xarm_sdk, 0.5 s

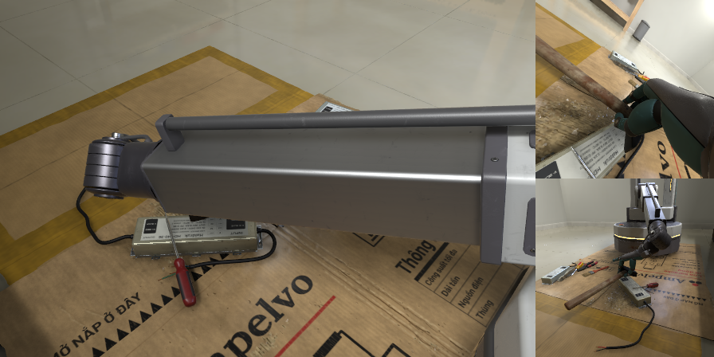R 784 121 100, 7 -20 -98, -16 -97 19, 18, tips 22 45 119, 22 81 124, 2 74 129, -16 146 87, -37 119 84. Camera 325 434 655, 51 -53 -68, -72 -69 0
arm.set_servo_cartesian([783.6, 120.5, 100.4, 169.3, -5.5, -8.1])
arm.set_gripper_position(161)
arm.move_thumb(22.2, 45.0, 118.6)
arm.move_index(21.9, 81.2, 123.7)
arm.move_middle(2.2, 74.0, 129.4)
arm.move_ring(-15.9, 145.8, 86.9)
arm.move_little(-37.4, 118.8, 83.6)

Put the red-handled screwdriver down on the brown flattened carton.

arm.set_servo_cartesian([769.9, 112.6, 82.1, 170.7, -5.4, -8.0])
arm.set_gripper_position(25)
arm.move_thumb(23.9, 78.2, 93.1)
arm.move_index(21.6, 63.0, 122.6)
arm.move_middle(3.6, 58.7, 126.2)
arm.move_ring(-15.8, 145.5, 86.5)
arm.move_little(-37.3, 118.6, 83.3)
